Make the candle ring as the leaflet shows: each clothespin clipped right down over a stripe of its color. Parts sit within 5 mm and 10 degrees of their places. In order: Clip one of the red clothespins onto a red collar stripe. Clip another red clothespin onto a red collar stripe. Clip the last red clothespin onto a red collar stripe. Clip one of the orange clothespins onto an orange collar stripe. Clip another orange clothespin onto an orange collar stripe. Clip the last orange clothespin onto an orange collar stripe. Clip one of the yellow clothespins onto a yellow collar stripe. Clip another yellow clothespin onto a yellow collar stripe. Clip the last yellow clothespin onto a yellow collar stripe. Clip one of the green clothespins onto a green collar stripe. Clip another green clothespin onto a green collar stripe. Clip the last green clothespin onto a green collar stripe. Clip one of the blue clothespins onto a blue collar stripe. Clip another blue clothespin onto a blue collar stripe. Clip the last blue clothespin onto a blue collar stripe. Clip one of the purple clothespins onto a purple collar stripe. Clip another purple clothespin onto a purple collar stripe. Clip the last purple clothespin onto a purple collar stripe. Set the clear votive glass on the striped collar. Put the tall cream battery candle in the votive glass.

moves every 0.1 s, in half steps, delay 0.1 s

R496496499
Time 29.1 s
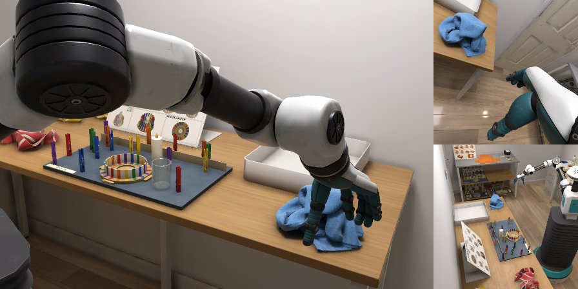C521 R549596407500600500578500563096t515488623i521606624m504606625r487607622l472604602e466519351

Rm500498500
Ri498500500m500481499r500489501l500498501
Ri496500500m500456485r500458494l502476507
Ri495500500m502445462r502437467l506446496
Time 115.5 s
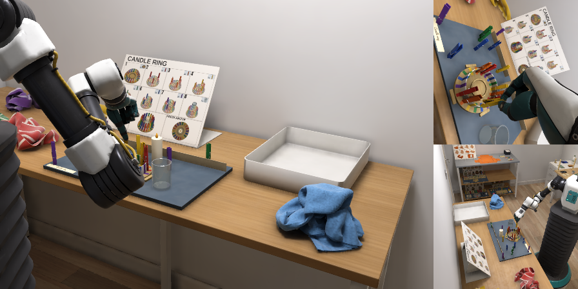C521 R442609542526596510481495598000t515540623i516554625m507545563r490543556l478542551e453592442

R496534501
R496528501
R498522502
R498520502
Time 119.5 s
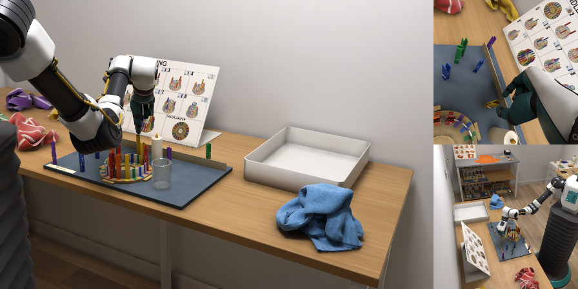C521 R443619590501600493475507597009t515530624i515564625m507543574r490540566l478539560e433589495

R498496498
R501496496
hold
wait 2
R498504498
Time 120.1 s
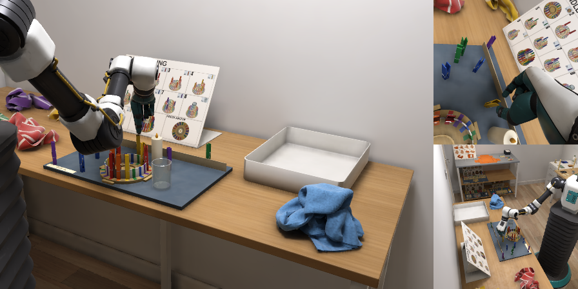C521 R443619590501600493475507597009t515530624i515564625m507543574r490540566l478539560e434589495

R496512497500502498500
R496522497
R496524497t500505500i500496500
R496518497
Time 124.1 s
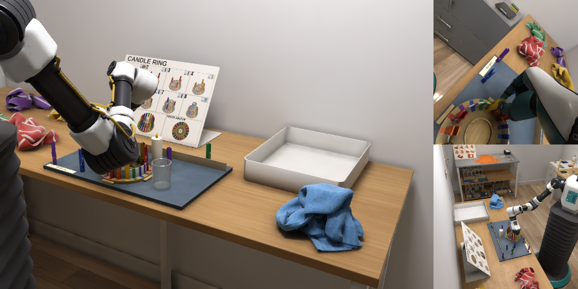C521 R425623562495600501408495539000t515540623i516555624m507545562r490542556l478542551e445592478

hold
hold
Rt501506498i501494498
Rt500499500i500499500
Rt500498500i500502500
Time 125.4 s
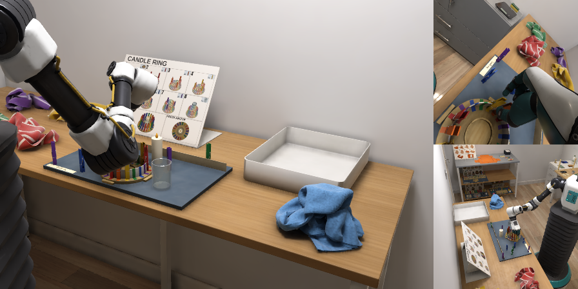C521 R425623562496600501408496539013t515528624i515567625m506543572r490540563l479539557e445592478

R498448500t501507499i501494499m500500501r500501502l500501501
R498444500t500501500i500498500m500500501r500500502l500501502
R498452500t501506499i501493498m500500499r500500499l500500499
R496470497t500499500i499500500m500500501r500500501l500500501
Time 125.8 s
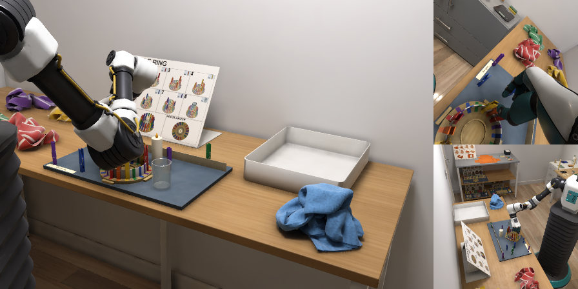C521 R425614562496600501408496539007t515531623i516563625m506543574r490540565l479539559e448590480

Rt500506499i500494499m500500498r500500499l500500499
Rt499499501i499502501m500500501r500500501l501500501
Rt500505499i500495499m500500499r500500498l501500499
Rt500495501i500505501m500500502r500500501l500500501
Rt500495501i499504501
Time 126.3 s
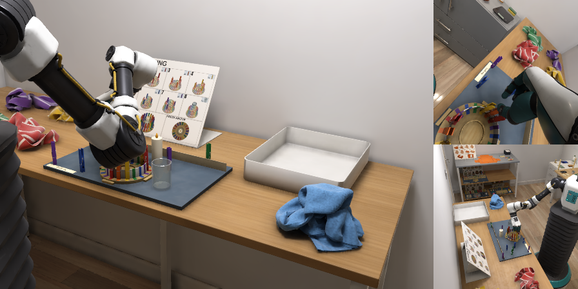C521 R425612562496600501408496539003t515534623i516560624m506543573r490540565l479539559e449589480

R498496500l500500501 B500494499
B500485497
B499479496
B499483497
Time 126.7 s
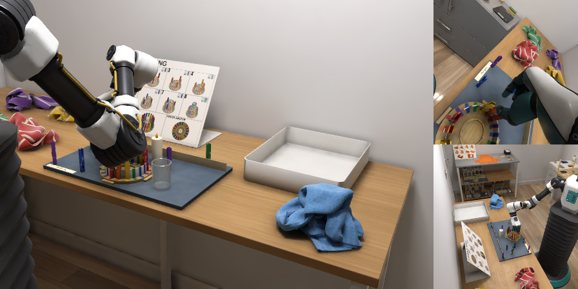C521 R428611562496600501408496539009t515529624i515564625m506543575r490540566l479539560e454589480

hold
hold
hold
hold
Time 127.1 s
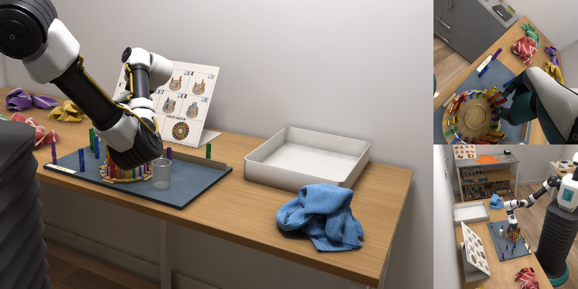C521 R434612562495600501408495540010t515529624i515564625m506543575r490540566l479539560e456589480

hold
hold
hold
hold
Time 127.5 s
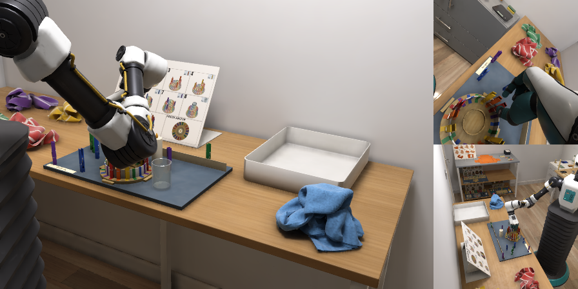C521 R432611562496600501408496540010t515529624i515564625m506543575r490540566l479539560e456589480

hold
hold
hold
R491494509500502498500t500502500i500498500
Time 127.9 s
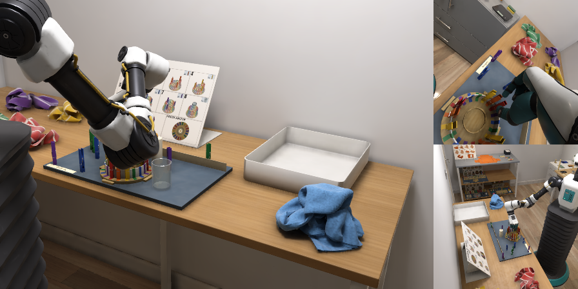C521 R433611562496600501408496540010t515529624i515564625m506543575r490540566l479539560e456589480

R481492522503504496500t501505499i501495499m500500499
R459494547503508494500t500501500i500499500
R438502570505512491500t500505499i501495499r500500499l500500499
R418510593506514487500t500498500i500501500r500501500l501500500
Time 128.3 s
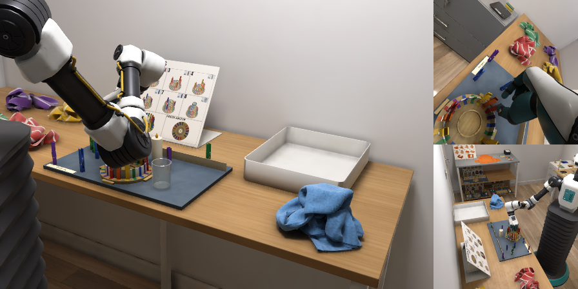C521 R430611566498600502409497542005t516532624i516561625m507543574r490540566l479539560e449591484

R406516606508516483500t500499500m500500501r500501500
R406520608506516483500i499503501r500500501
R415522599506516483500
R437520574506512487500
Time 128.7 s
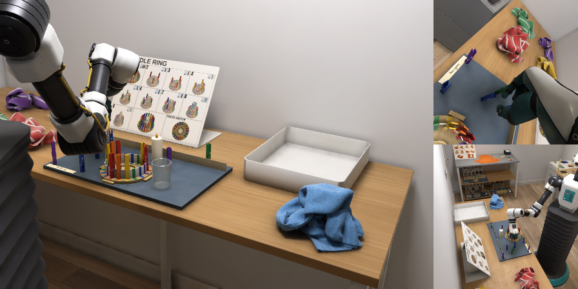C521 R414614585506600505414503551006t515532624i516561625m507543575r490541566l479539560e422591499

R459516545505508491500
R481508520505504495500
hold
hold
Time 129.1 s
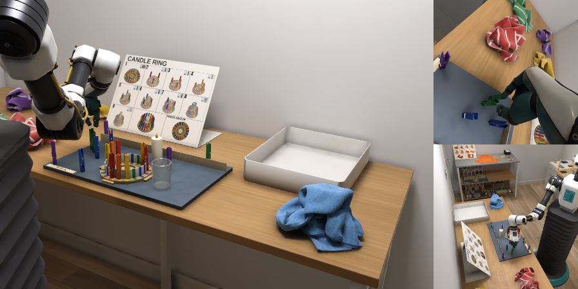C521 R405618596513599507417507556007t515532624i515562626m507543575r490540566l479539560e410586506

hold
R498506500
R498516500
R498528498
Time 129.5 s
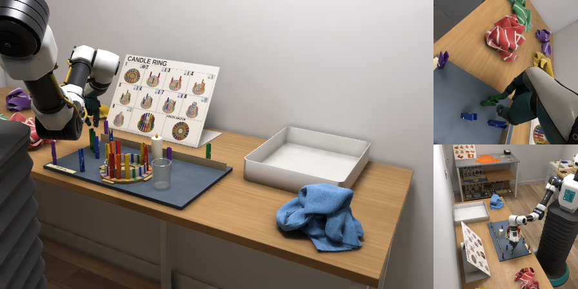C521 R405619596513599508418507556007t515532624i515562626m507543575r490540566l479539560e410586506

R500530498t500504501i501494500
R500524498
R498512498t500504500i501493500
R498504498t500504500i501495500
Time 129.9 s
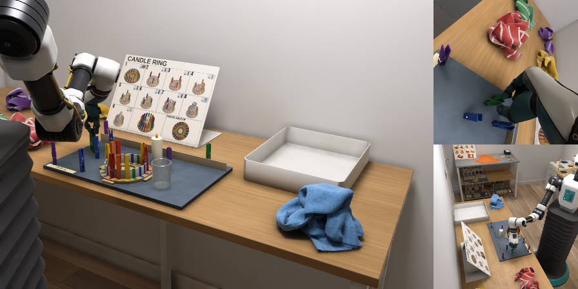C521 R405624596513599507418507556002t515534625i516558626m507543575r490540566l479539560e410587505

Rt500507498i501493498m500500499r500500499l500500499
Rt501513496i502488495m500500497r500500497l500500498
Rt502518493i503484492l500500497
Rm500500497r500500497
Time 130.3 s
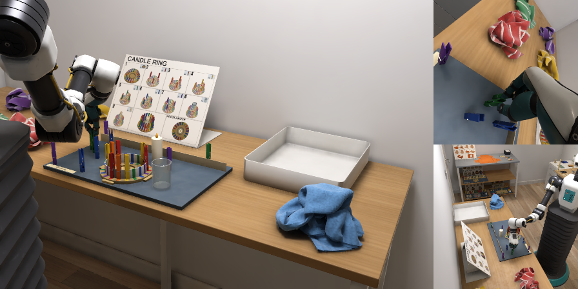C521 R405625596513599508418507556000t515535625i516556626m507543573r490540565l479539559e410587505

R498494498t502516494i502485494m500500497r500500497l501500497
R496486497t502514495m500500497r500500497
R496474497m500500497r500500497l501501498
R496448499i502485494m500500497r500500497l500500498
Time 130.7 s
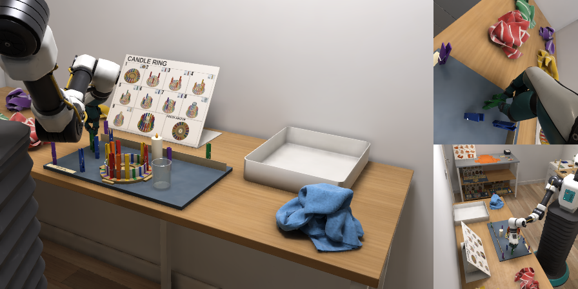C521 R405625596513599508418507556000t515539623i517554625m507543569r490540561l479539555e410587505

R498420498
R501390494m500500497r500501497l500500498
R507380479500494500500
R524406443501480504500
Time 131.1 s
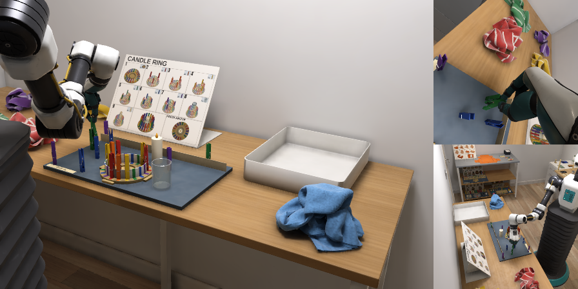C521 R405612596513599508418507556000t515539623i516554625m507544566r491540558l479539553e410585507

R542444405503464506500t503514495m500501498r499501499l500501499
R555480379503454508500
R563496369503448510500
R561508371500450512500m500501499r500502499l500501499
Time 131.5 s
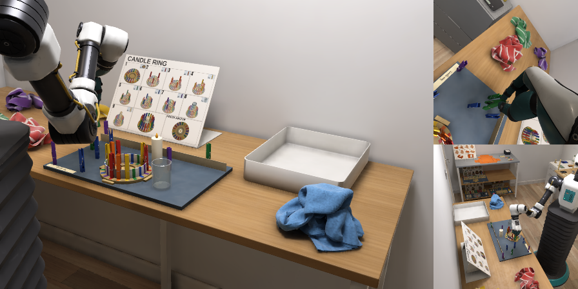C521 R412599582509599513408503540000t515539624i516554625m507544564r490541557l479540551e421589502

R553512384500454512500
R537514408499464510500
R523512439499476508500
R508508469497488504500
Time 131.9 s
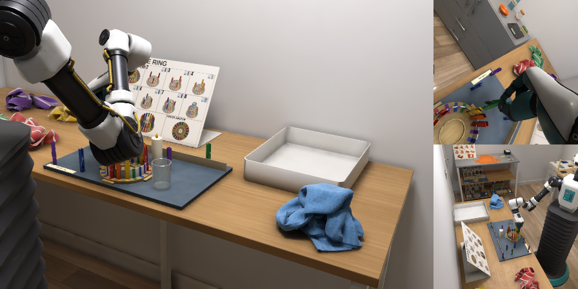C521 R422601561498599515401497512000t515539624i516554625m507545563r490543556l478541551e449591485

hold
hold
hold
hold
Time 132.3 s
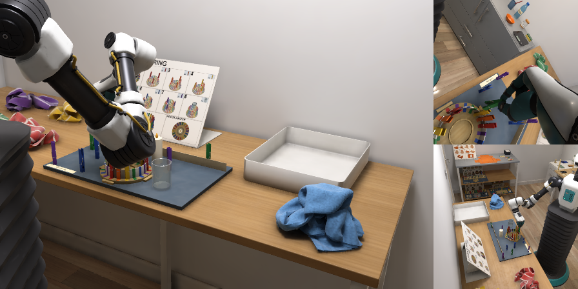C521 R423602557496599514400495506000t515539624i516554625m507546563r490543556l478541551e454590481

hold
R498520498
R500542500500498502500
R498560500
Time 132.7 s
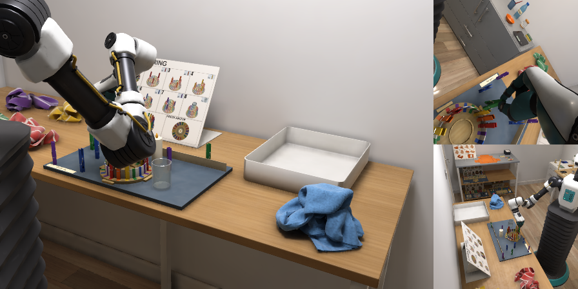C521 R424603557496599514400495506000t515539624i516554625m507546563r490543556l478541551e454590481

R500556500
R498544498
R498530498
R498520500500500498500
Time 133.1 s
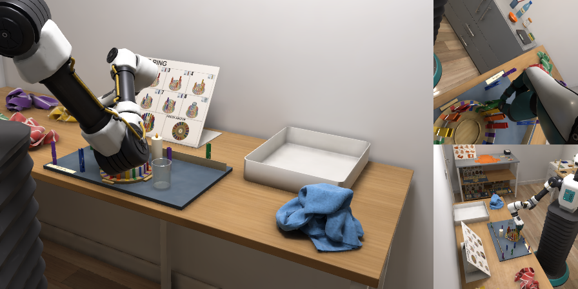C521 R424614557495599514400494505000t515539624i516554625m507546563r490543556l478541551e451593478

R498520500
R496530499
R498540498
R498530498
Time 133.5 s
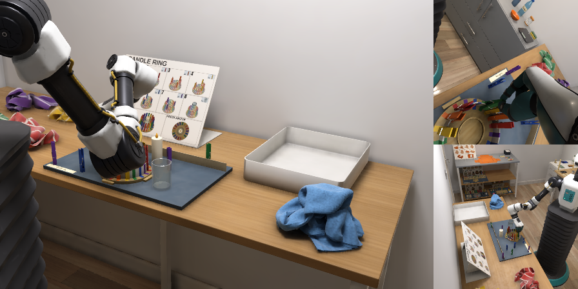C521 R424619557495599514400495505000t515539624i516554625m507546563r490543556l478541551e449594477

R498512498
Rt504514495
hold
hold
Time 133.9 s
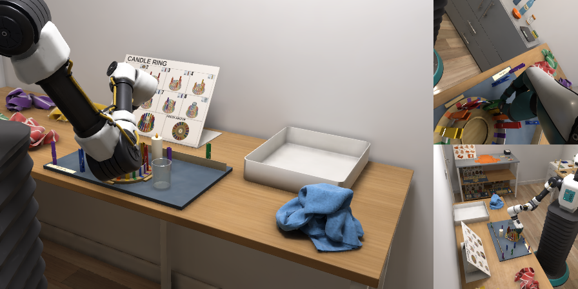C521 R424623557495599514400495505000t515539624i516554625m507546563r490543556l478541551e447595476

Rt501507498i501493498
Rt499500500i500499500
Rt500498500i500502500
Rt500497500i500502499
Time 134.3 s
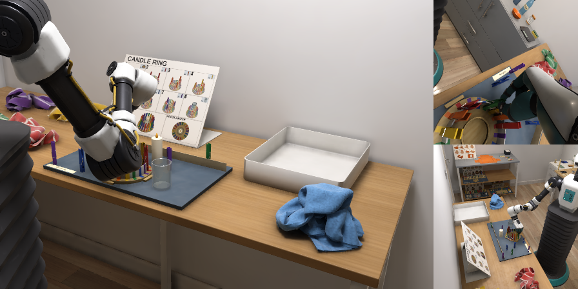C521 R424623557495599514400495505000t515537624i516556626m507546563r490543556l478541551e447595476

Rt500492500i499509499m500500502r500499502l500499501
Rt501490500i499510499m500498507r500497503l500498505
Rt500494500m500499504r500499505l500499504
Ri500503500m500499506r500499503l500499503
